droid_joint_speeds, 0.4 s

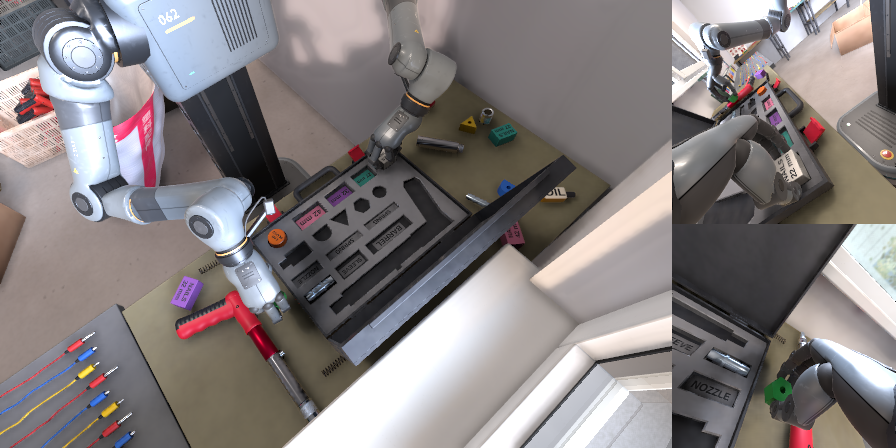R joints 9 34 -27 121 7 -84 50, 535 -211 67, 0 0 -100, 98 -19 0, 29, tips 16 24 123, 26 70 125, 6 70 124, -13 41 59. L joints 3 62 -18 126 88 -72 -53, 407 207 42, -1 0 -100, 0 100 0, 42, tips 17 -17 124, 26 -75 125, 6 -75 125, -14 -43 56. Torso joints 607. Base. Camera 793 -200 758, -39 24 -89, 63 77 -7

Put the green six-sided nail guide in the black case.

[0.17, -0.04, -0.30, 0.18, 0.26, 0.09, -0.46, 0.85, 0.000, 0.000, 0.000, 0.000, 0.000, 0.000, 0.000, 0.000, 0.000, 0.000, 0.000, 0.000, 0.03, 0.04, 0.09, 0.05, 0.09, -0.06, 0.06, 0.32, 0.000, 0.030, 0.000, 0.003, -0.034, 0.000, 0.000, -0.034, 0.000, 0.000, 0.003, 0.012, 0.000, 0.000, 0.000, 0.000]
